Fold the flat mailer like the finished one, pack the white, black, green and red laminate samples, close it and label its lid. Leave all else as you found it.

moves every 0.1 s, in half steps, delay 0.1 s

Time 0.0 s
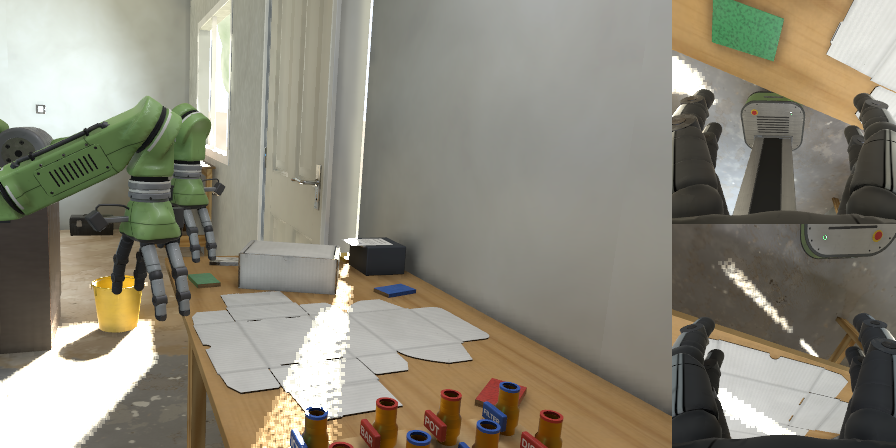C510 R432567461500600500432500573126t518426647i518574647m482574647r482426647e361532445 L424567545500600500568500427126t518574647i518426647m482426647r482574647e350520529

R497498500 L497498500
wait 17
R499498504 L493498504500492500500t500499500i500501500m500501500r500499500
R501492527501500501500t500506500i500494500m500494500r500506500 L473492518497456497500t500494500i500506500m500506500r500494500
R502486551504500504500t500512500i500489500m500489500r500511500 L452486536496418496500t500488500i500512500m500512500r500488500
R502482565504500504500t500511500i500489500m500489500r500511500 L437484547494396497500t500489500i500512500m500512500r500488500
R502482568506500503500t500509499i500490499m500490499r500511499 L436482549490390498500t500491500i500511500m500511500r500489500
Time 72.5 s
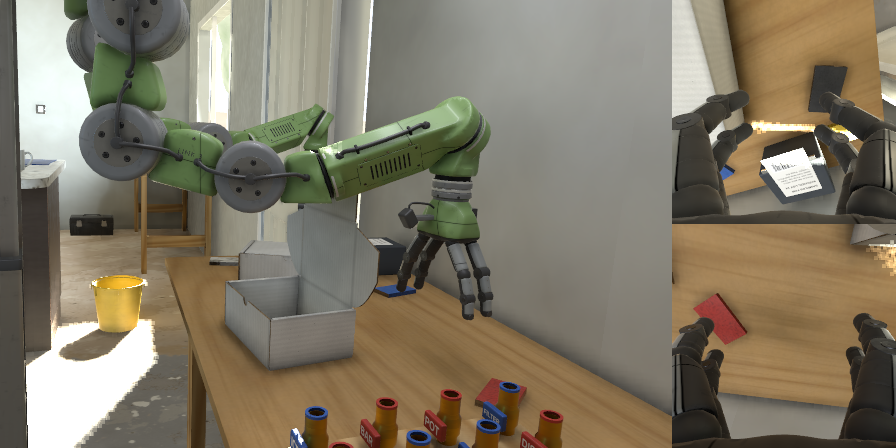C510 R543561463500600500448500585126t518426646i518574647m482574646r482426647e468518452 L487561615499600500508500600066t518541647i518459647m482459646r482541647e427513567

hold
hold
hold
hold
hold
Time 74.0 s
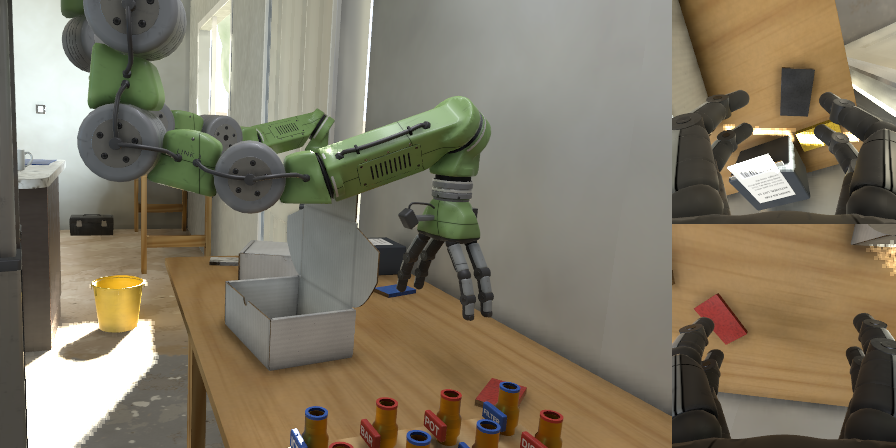C510 R543561462500600500448500585126t518426646i518574647m482574646r482426647e469518451 L487564631499600499509501600066t518541647i518459647m482459646r482541647e432508578

hold
hold
L497496497
L504522499
L514562497500502500500
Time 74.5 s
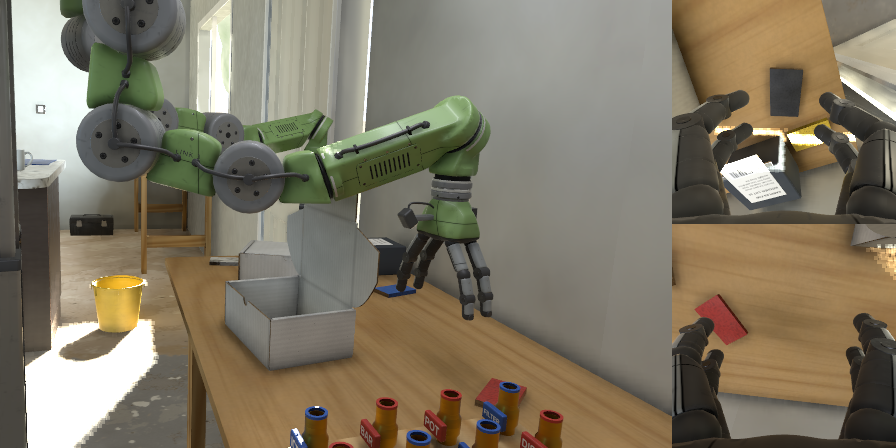C510 R543560462500600500448500585126t518426646i518574647m482574646r482426647e469518451 L488566632500600500510500600066t518541647i518459647m482459646r482541647e432508579

L518594496
L517604497
L509586497t500498500i500502500m500502500r500498500
L503554497t500494499i500509499m500509499r500491499
L499524499t500495500i500505500m500505500r500495500
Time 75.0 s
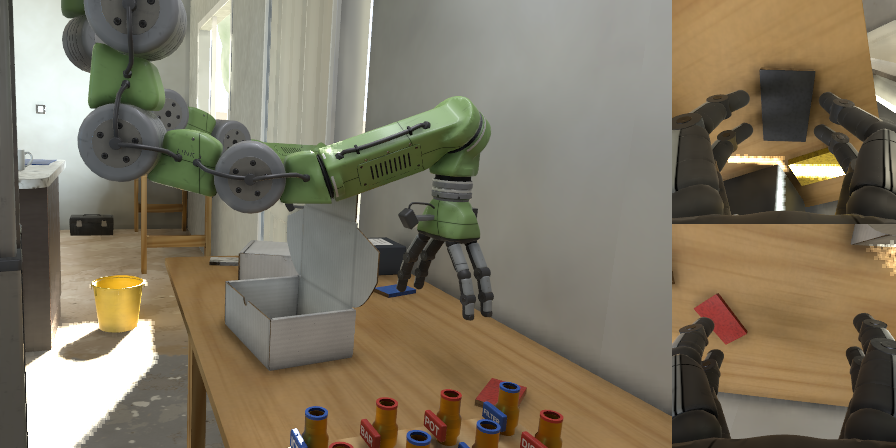C510 R543561462500600500448500585126t518426646i518574647m482574646r482426647e469518451 L491588632499600499510501599061t518539647i518462646m482462646r482538646e436512581

L497506497t500495500i500505500m500505500r500495500
L496502496t500495501i500504501m500504501r500495501
Lt500495500i500504500m500505500
Lt500495500i500505500m500505500r500495500
Lt500500499i500501500m500501500r500495500
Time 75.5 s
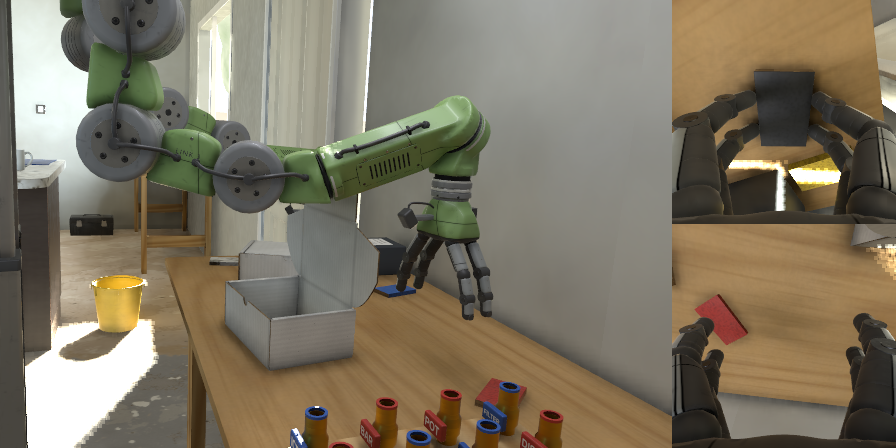C510 R543560462500600500448500585126t518426646i518574647m482574646r482426647e469518451 L492588632500600500510500599050t518532647i518467647m482467647r482533647e435512580

Lt500496499i500504499m500504499r500495499
Lt500491498i500512498m500513498r500488498
Lt500485497i500520495m500520495r500480495
Lt500485496i500522494m500522494r500479494
L496480490500494500500i500521495r500480495
L492440477500482500500
L489408457500466500500
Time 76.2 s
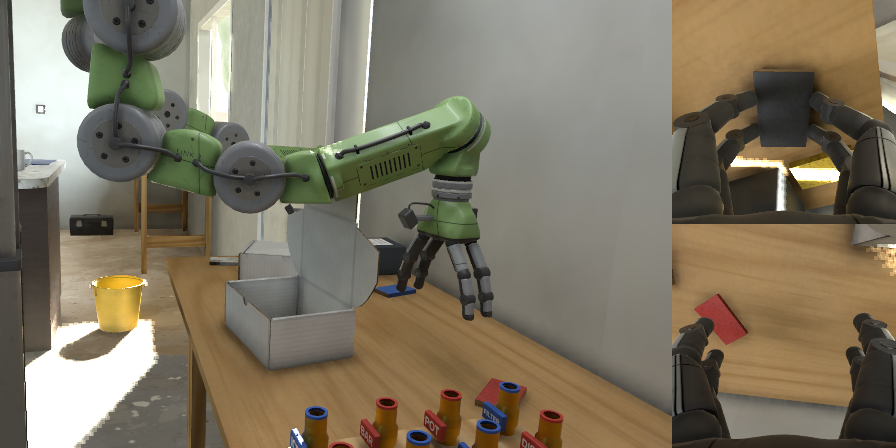C510 R543561462500600500448500585126t518426646i518574647m482574646r482426647e469518451 L491586631500600500507500600047t518530646i518468646m482469646r482531646e435513580

L484402438500448500500
L482408425499438501500
L482412419499434501500
L487432438499446501500
L493466467499472501500
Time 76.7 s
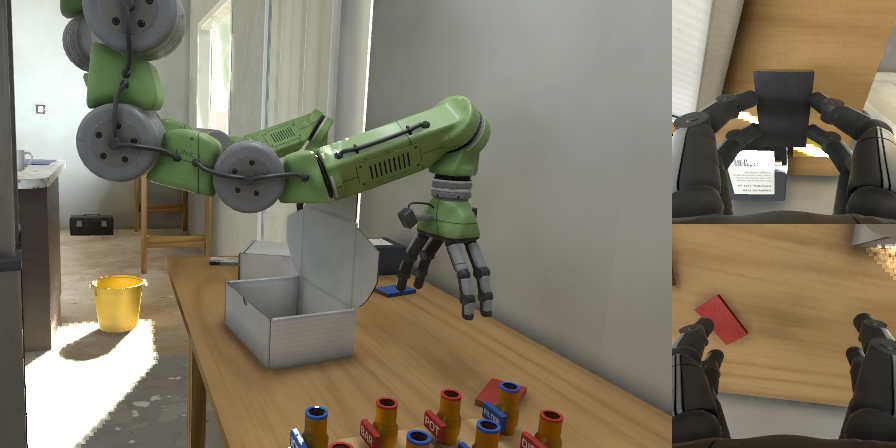C510 R543560461500600500448500585126t518426646i518574647m482574646r482426647e469518451 L488561613501600501457499590047t518530646i518468646m482469646r482531646e428517567

hold
hold
hold
hold
L496496499
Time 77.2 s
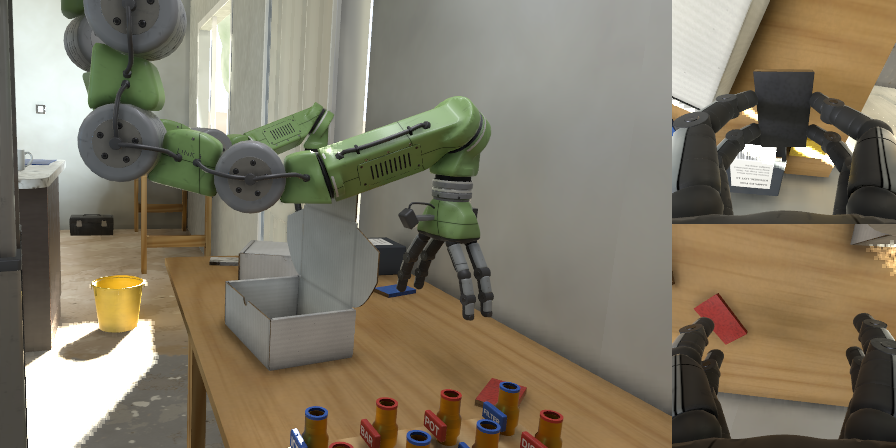C510 R543560462500600500448500585126t518426646i518574647m482574646r482426647e469518451 L488560613500600500454500589047t518530646i518468646m482469646r482531646e428516566

L494494497
R496498499
L497496500
L497498500
hold
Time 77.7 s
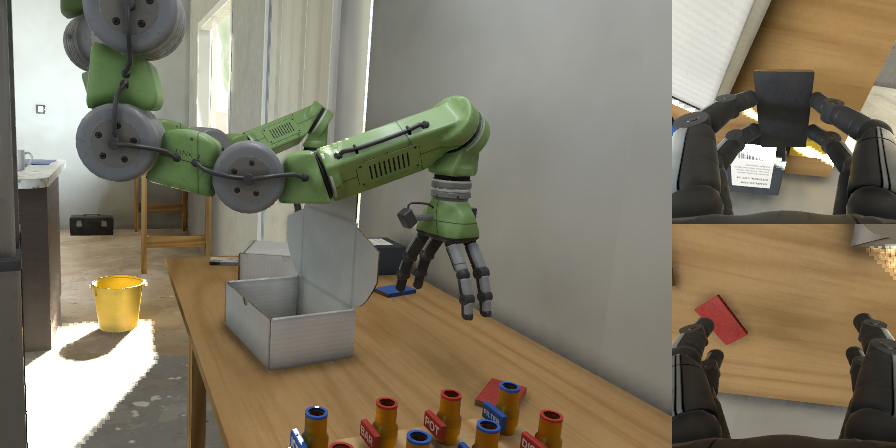C510 R543560462500600500448500585126t518426646i518574647m482574646r482426647e469518451 L487560612500600500454500589047t518530646i518468646m482469646r482531646e428516566

R499498499
B495496500
B485487500
B473475500
B464467500
B458463500
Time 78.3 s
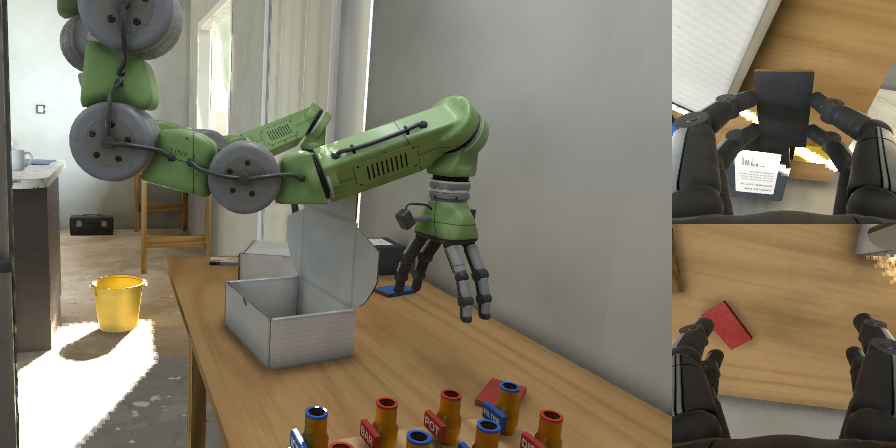C510 R540560454500600499448501585126t518426646i518574647m482574646r482426647e464518439 L484561605500600499454501589047t518530646i518468646m482469646r482531646e423516554

B459464500
B465468500
B476478500
B488490500
hold
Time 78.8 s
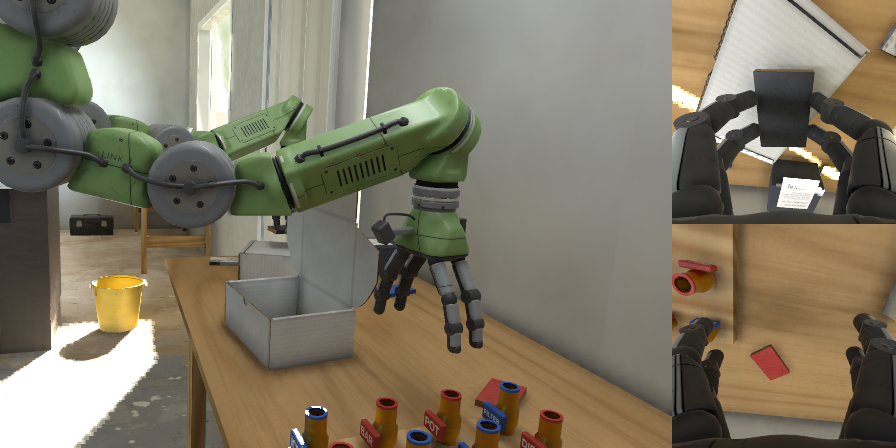C510 R531560428500600501448499585126t518426646i518574647m482574646r482426647e457518420 L475559579500600501454499589047t518530646i518468646m482469646r482531646e416516535

hold
hold
hold
hold
hold
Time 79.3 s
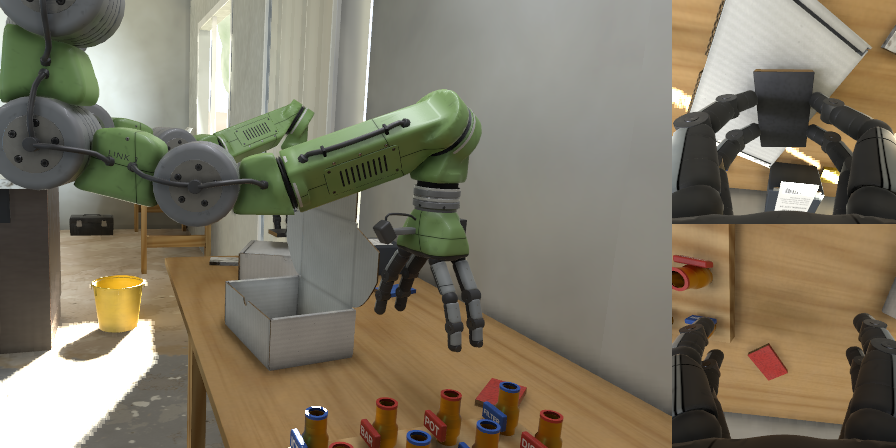C510 R531560431500600500448500585126t518426646i518574647m482574646r482426647e457518420 L476560582500600500454500589047t518530646i518468646m482469646r482531646e416516535

hold
hold
hold
hold
L476500459
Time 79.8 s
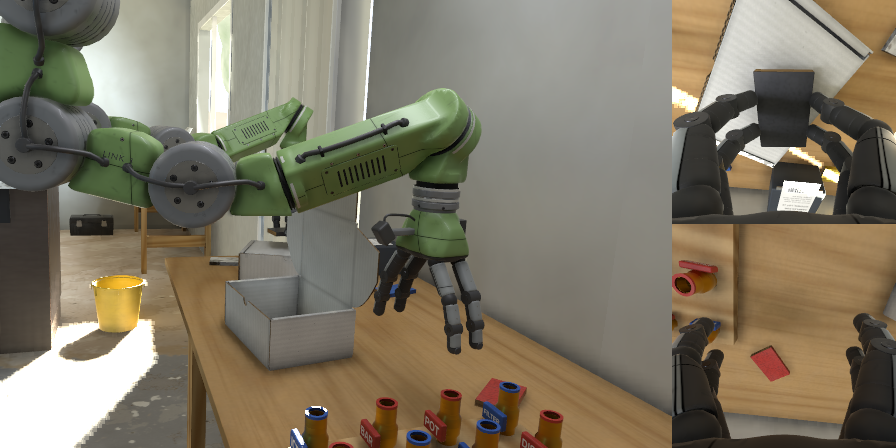C510 R531560431500600500448500585126t518426646i518574647m482574646r482426647e457518420 L476560581500600500454500589047t518530646i518468646m482469646r482531646e416516535

L454502416
L443504393
L445502395
L447506398
L450508400
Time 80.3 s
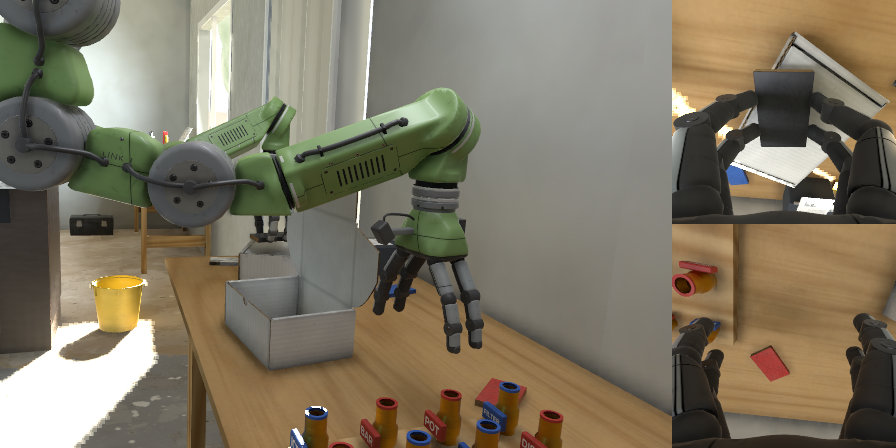C510 R531560430500600500448500585126t518426646i518574647m482574646r482426647e457518420 L465561560501600501454499589047t518530646i518468646m482469646r482531646e401524519

L457508399
L467506395
L488504391
L514502391
L535500396
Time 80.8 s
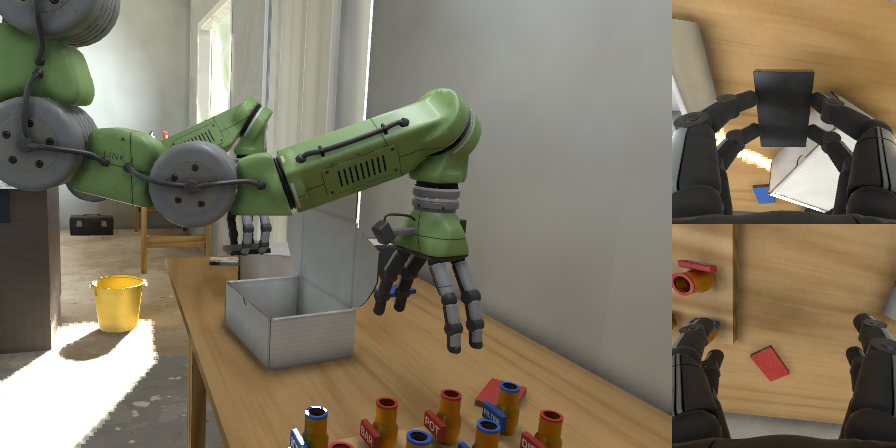C510 R531560430500600500448500585126t518426646i518574647m482574646r482426647e457518420 L458562533501600501454499589047t518530646i518468646m482469646r482531646e390527508

L548500397
L553500400
L552500402497500500500
L551498400
L549498399
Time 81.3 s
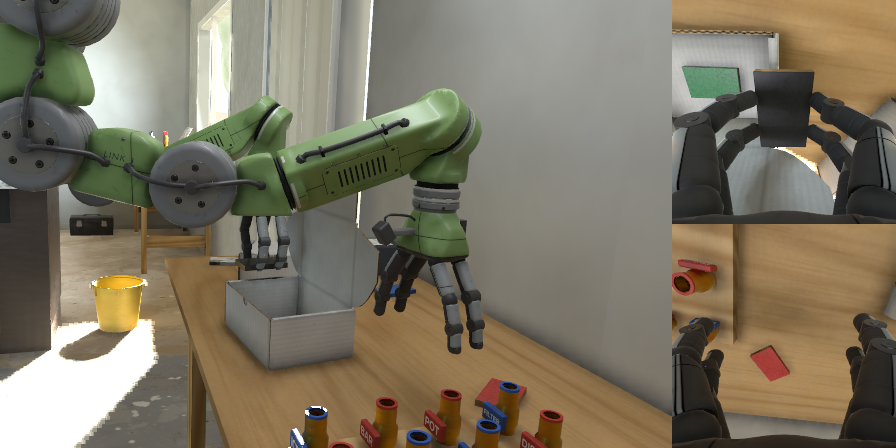C510 R531560430500600500448500585126t518426646i518574647m482574646r482426647e457518420 L470563510500600501454499589047t518530646i518468646m482469646r482531646e398528504

L551498400
L548498409
L530498440
hold
hold
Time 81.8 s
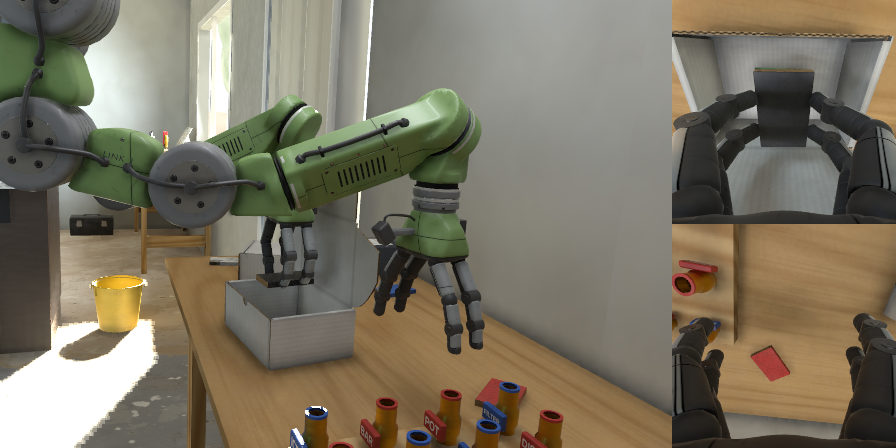C510 R532561430500600500448500585126t518426646i518574647m482574646r482426647e457518420 L482563486499600501454499589047t518530646i518468646m482469646r482531646e411528497

hold
L497498503499500499500
R504500501500498500500t500504500i500497500m500497500r500503500 L499506501
R534504506500482500500t500510500i500492500m500491500r500509500e510496502 L497544503e493524501
R566510513500466500500t500513500i500489500m500488500r500512500 L496584504
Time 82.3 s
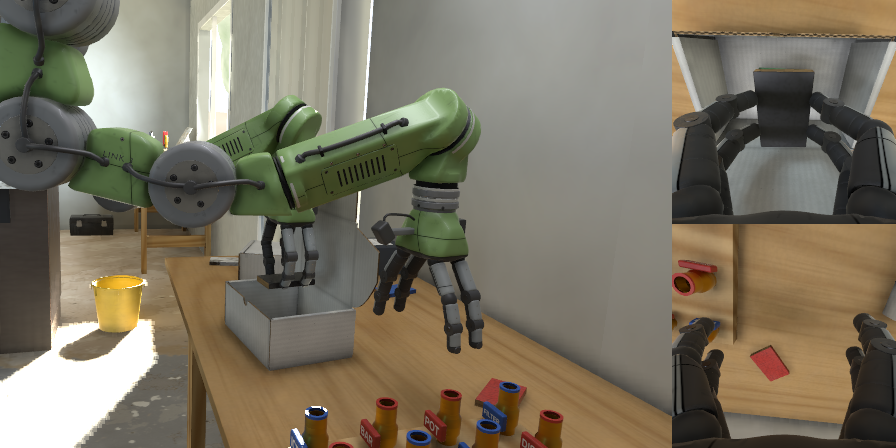C510 R532561430500600500446500584126t518428646i518572647m482572647r482428647e460517421 L482564487500600500454500589047t518530646i518468646m482469646r482531646e410530497

R586512519500458500500t500511500i500489499m500488500r500511500 L496592504e480536505
R590510521500456500500t500507500i500490499m500489499r500511499 L499574501
R587510521500456497500t500505500i500489500m500489500r500511500 L497556500
R578508519500460497500t500504500i500488500m500488500r500512500 L494538500t500489497i500516496m500516496r500485497
R548504512500474497500t500505500i500488500m500487500r500513500 L496518501t500496499i500505499m500506499r500495499
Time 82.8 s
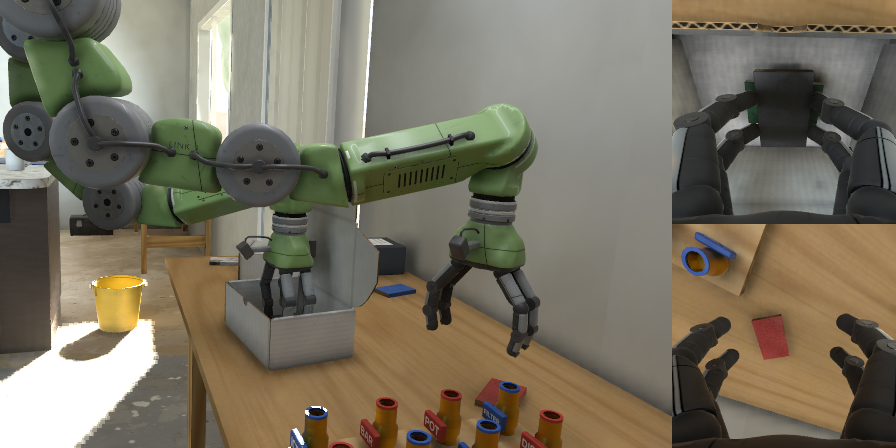C510 R555564435499600500419499559095t518443647i518554647m482553646r482446647e481508424 L482584487500600500454500589047t518530646i518468646m482469646r482531646e406537498

Rt500507500i500489500m500489500r500511500 Lt500501500i500499500m500499500r500501500
R499498501t500508500i500495500m500495500r500505500 Lt500501500i500499500m500499500r500501500
Rt500509500i500496500m500497500r500503500 Lt500502500i500498500m500498500r500502500
Rt500505500i500499500m500499500r500501500 Lt500502500i500498500m500498500r500502500
Rt500501500i500492499m500492499r500508499 Lt500504500i500496500m500496500r500504500
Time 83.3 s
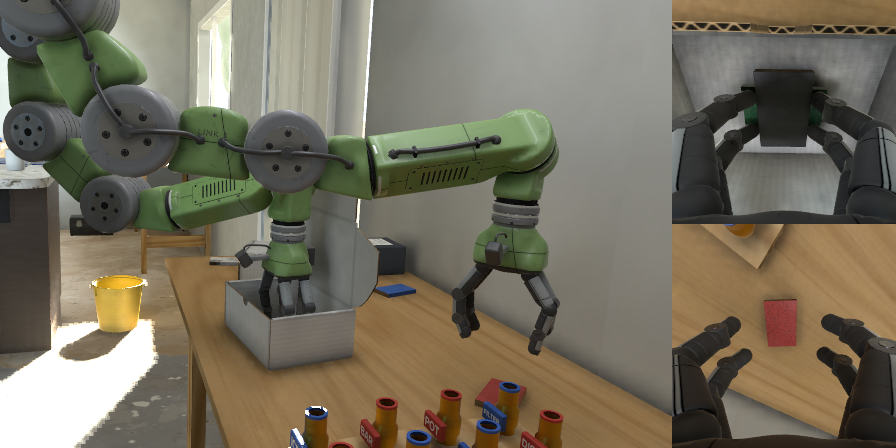C510 R559565436499600500415500552072t518455647i518543647m482542646r482458647e483507425 L481585487500600500454500589051t518533646i518466646m482466646r482533646e406537498

Rt500499500i500499500m500499500r500501500 Lt500503500r500504500
Rt500501500i500499500m500499500r500501500 Li500496500m500496500r500505500
Rt500504500i500502501m500503501r500497501
Ri500501500r500498500 Lt500503500i500495500m500495500r500506500
Rt500503500 L497496500t500505500i500493500m500493500r500508500
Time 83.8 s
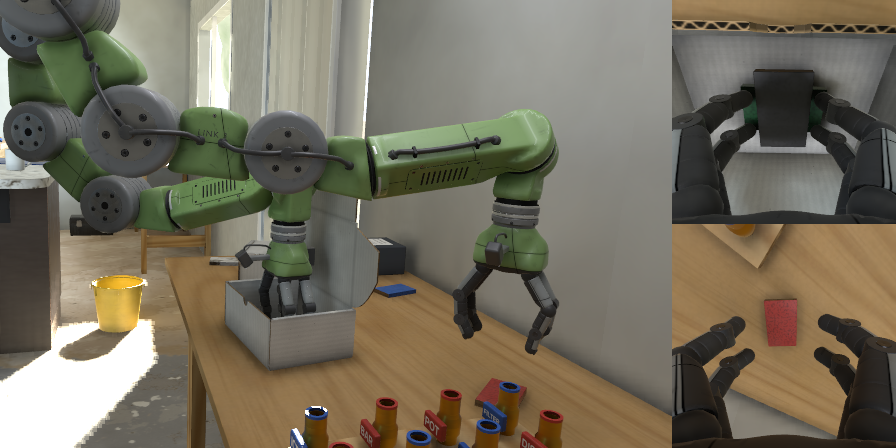C510 R559565436500600500415500553067t518458647i518541647m482540647r482460647e483507425 L482585487500600500454500589059t518537646i518461646m482462646r482538646e406537498

L497484500i500493501m500493501r500508501
L496444501i500498501m500497501r500503501
L494408506i500502500m500501500r500498500
L484402527m500503500
L470418552500504500500
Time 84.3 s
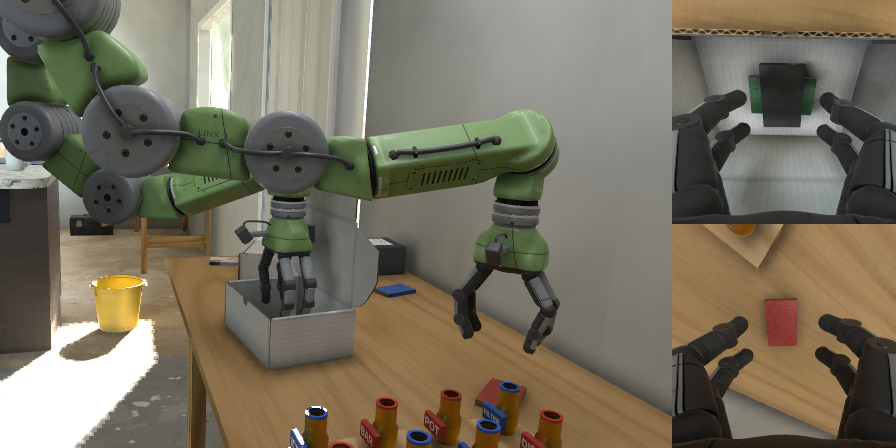C510 R559565436499600500415500553066t518459647i518541646m482541647r482459646e483507425 L480570489501600500454501589067t518541646i518458646m482458647r482542646e407532498

L455452577501506501500r500499500
L447480594501508501500
L442496604500508503500
L442500604501508501500
L444502603501508501500
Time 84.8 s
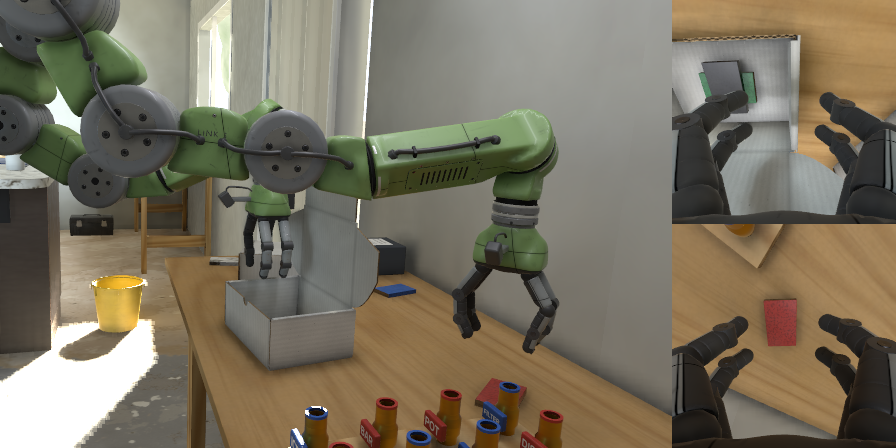C510 R559565436499600500415500553066t518459647i518541646m482541647r482459646e483507425 L468564512500600499460501591067t518541646i518458646m482459647r482541646e395528505

L444502603501510501500
L442500604501510501500
L442500604501508501500
L449500606503508500500
L454502607503508500500
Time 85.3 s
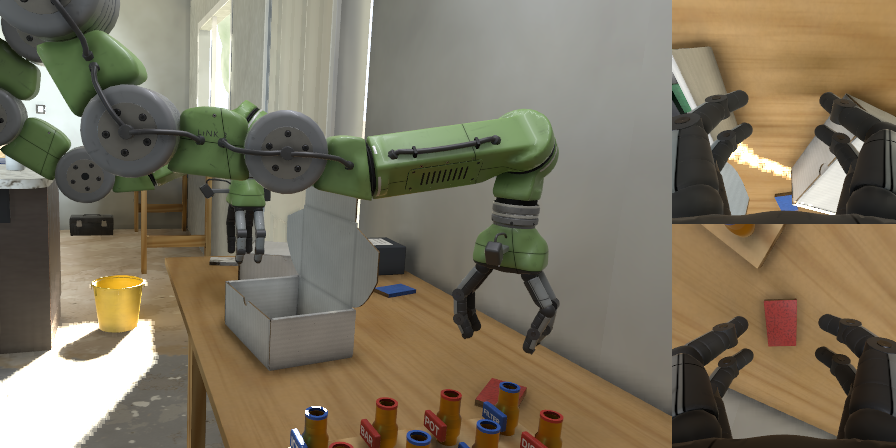C510 R559565436500600500415500553066t518459647i518541646m482541647r482459646e483507425 L454564538500600499467501594067t518541646i518458646m482459647r482541646e387527509

L459500610501510501500
L461500611501508501500
L463498611503508500500
L463500611503508500500
L463498611503510500500
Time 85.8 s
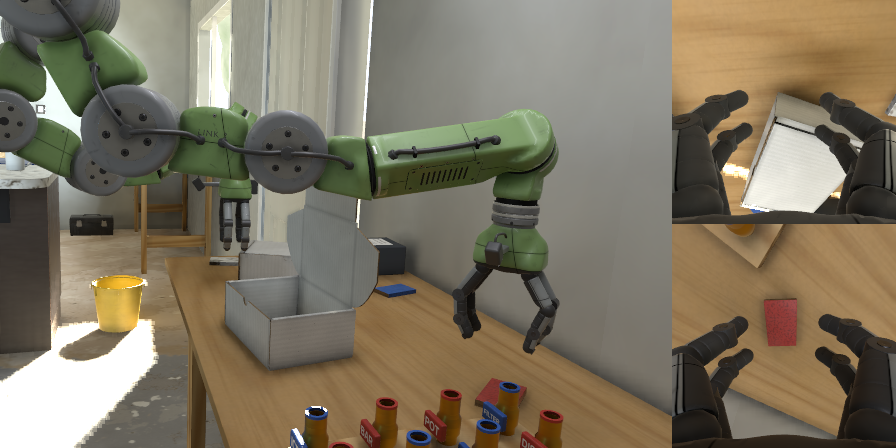C510 R559565436500600500415500553066t518459647i518541646m482541647r482459646e483507425 L445565566500600499474501597067t518541646i518458646m482459647r482541646e390524517

L462498613500510500500
L463498611500508500500
L465500613503508500500
L465500613503508500500
L463498611503508500500
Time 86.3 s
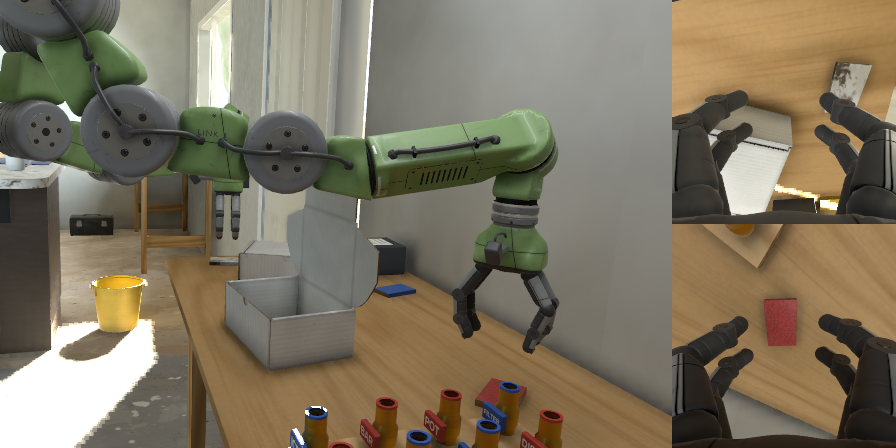C510 R559565436500600500415500553066t518459647i518541646m482541647r482459646e483507425 L436565595500600499482501598067t518541646i518458646m482459647r482541646e394520534

L464496609503508500500
L466498603503508500500
L477498568
hold
hold
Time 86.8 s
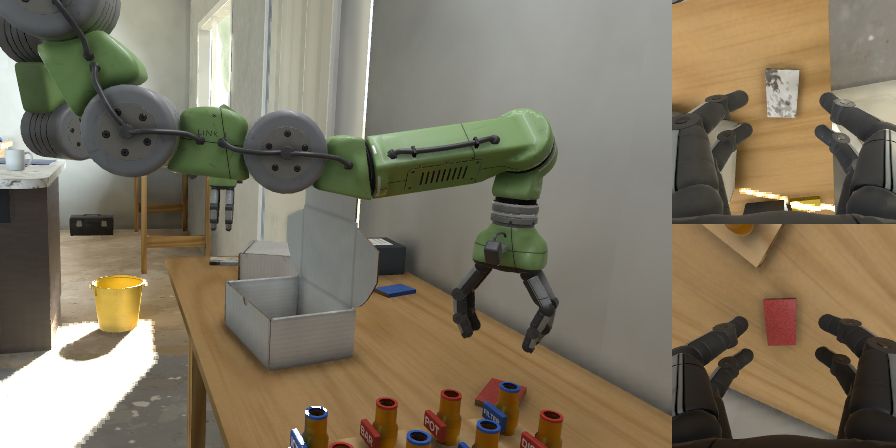C510 R559565437500600499415500553066t518459647i518541646m482541647r482459646e482507425 L430565615500600499487501599067t518541646i518458646m482459647r482541646e396516547

hold
L499496499501502499500
L499498499
R499500499
hold
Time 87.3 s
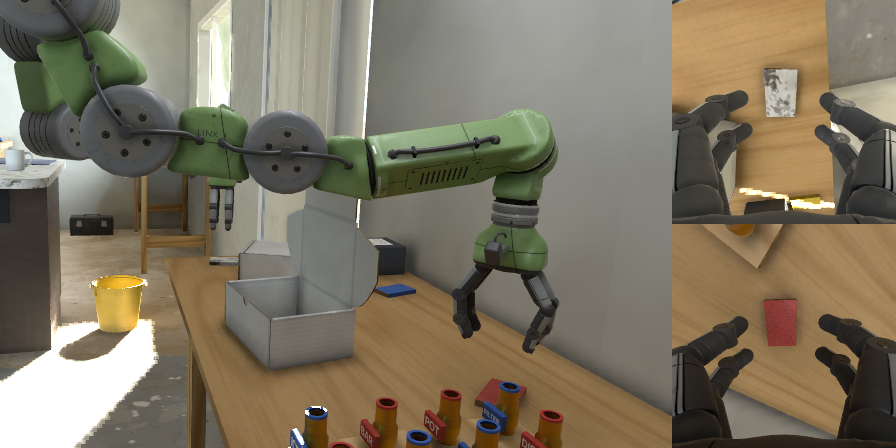C510 R559565436500600500415500552066t518459647i518541646m482541647r482459646e483507425 L430565615500600500488500599067t518541646i518458646m482459647r482541646e396516547

R500500497
L499498499
R499498499
hold
R503520506 L504522499500498500500
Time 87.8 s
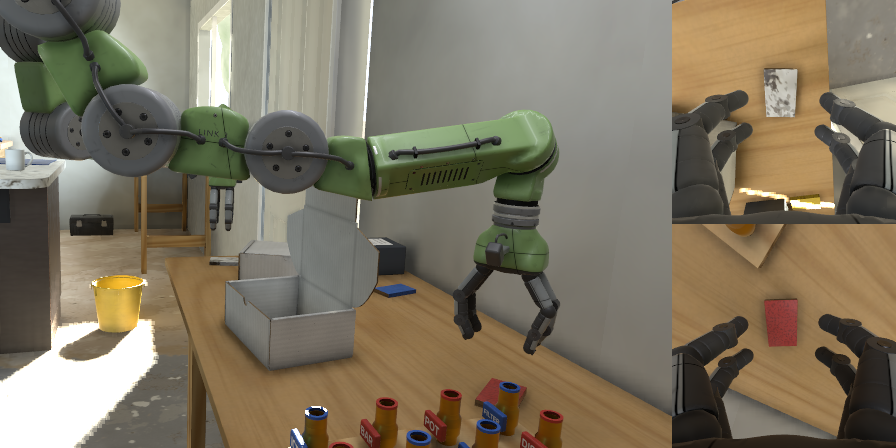C510 R559565436500600500415500553066t518459647i518541646m482541647r482459646e483507425 L430565615500600500488500599067t518541646i518458646m482459647r482541646e396516547

R514560517 L516562496
R518594521 L520594495
R517606520 L518604496
R508590511t500501500i500498500m500498500r500502500 L511586494t500499500i500502500m500502500r500498500
R501556504t500505500i500492500m500492499r500508500 L503554497t500495500i500508500m500508499r500492500
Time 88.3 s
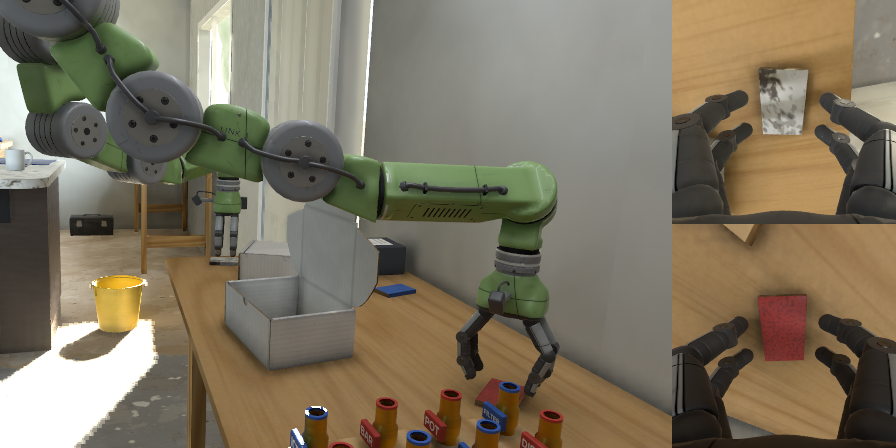C510 R563586440498600499415499553066t518459647i518541646m482541647r482459646e488510427 L434586614499600499487501599066t518541646i518459646m482459647r482541646e397524547

R497522500t500502500i500498500m500498500r500502500 L497522497t500498500i500502500m500502500r500498500
Rt500504500i500495500m500494500r500505500 L496506499501498499500t500496500i500505500m500505500r500495500
Rt501500500i500502500m500500501r500500501 Lt500500501i500499500m500499500r500501500
Rt501500500m500501500 Lt500501500m500498500
Rt500505500i500495500m500495500r500505500 Lt500495500i500505500m500505500r500495500
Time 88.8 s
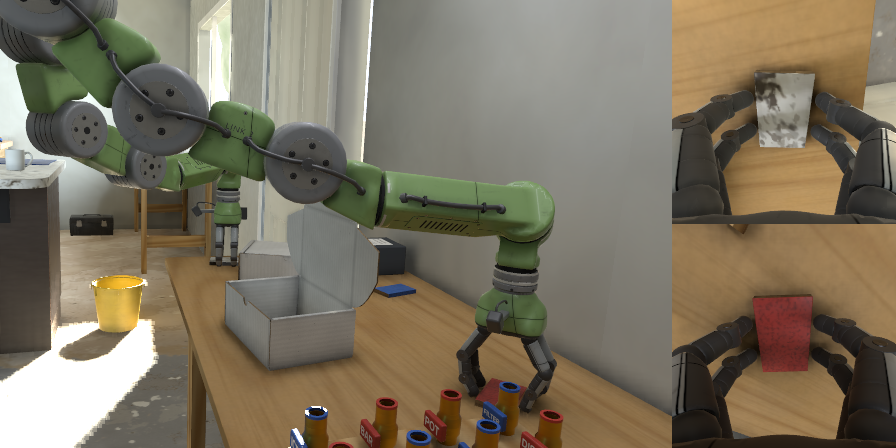C510 R563588441500600500415500553058t519462647i518537646m482537647r482463647e489510427 L434588614500600500486500599058t518537647i518463646m482463646r482537646e397525547

Ri500495500m500495500r500505500
Rr500505500
Rt500505500i500495500m500495500r500505500 Lt500495500i500504500m500505500r500495500
Rt500505500i500495500m500495500r500505500 Lt500495500i500505500m500505500r500495500
Rt499500500i500500501m500495500r500505500 Lt500499500
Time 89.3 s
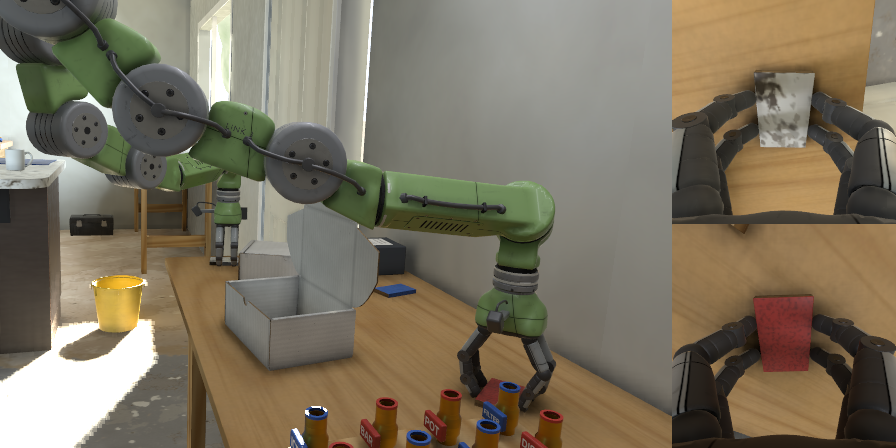C510 R563588441500600500415500553049t519469647i518534647m482534647r482467647e489510427 L434588614500600500486500599050t518532647i518466646m482467646r482533646e397525547

Rt500499500m500499500r500505500 Lt500497499i500504500
Rt500501500i500499500r500501500 Lt500491498i500512498m500512498r500489498
Rt500508498i500492498m500492498r500508498 Lt500486496i500519495m500520495r500481495
Rt500513497i500483496m500483496r500516496 Lt500485496i500521495m500522495r500480495
Rt500516495i500477494m500478494r500522494
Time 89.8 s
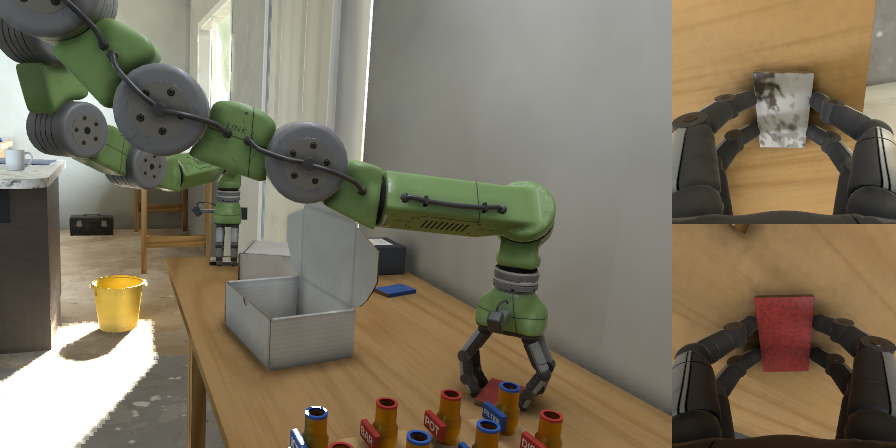C510 R563588441500600500415500553047t518470646i518533646m482533646r482470646e489510427 L434588614500600500486500599047t518530646i518467646m482468646r482531646e397525547

Rt500515496r500520495 Lm500520495
R496484499m500479495 L499482496
R496440499i500479495 L500442494
R499398499 L511410486501498501500
R496382499 L524406465500492500500
R494406497 L539422442500486500500
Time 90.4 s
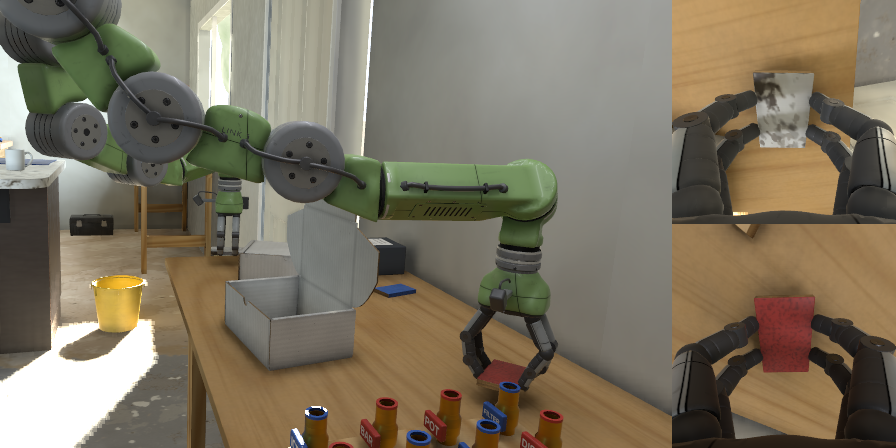C510 R563575441500600500415500553046t518470646i518533646m482533646r482470646e486508427 L436577613500600500485500599047t518530646i518468646m482468646r482531646e398521545

R496450499 L550438428500482500500
L557452421499480501500
L559462417497480500500
L556470411497480500500
L552478407499480499500
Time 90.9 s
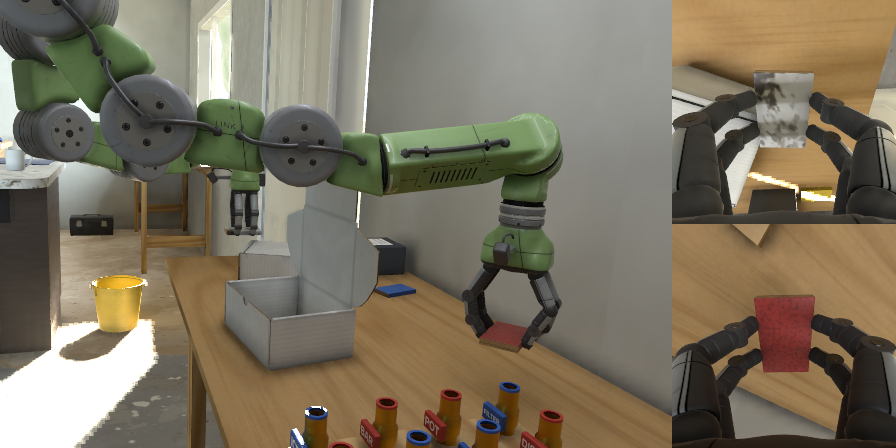C510 R563566441500600500415500553046t518470646i518533646m482533646r482470646e487505427 L449563594500600500469500595047t518530646i518468646m482468646r482531646e402520535

L548484406500478500500
Re503500500 L543492404500478500500e507498459
Re504502501 L533496423497484500500e505492468
R499498499 L516498462497492500500e503494486
L503500492e503498500
